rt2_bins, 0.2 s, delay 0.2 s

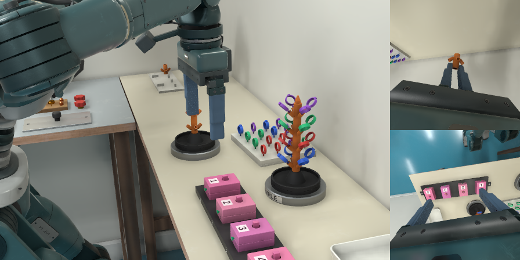R 315 -362 227, 0 0 -100, 0 100 0, 110. L 581 404 181, 44 -27 -85, 54 84 2, 14. Base. Camera 72 -1092 515, 27 89 -37, 95 -31 -5

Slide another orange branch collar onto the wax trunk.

0 128 128 128 128 128 128 0 123 91 138 128 130 106 236 128 128 128
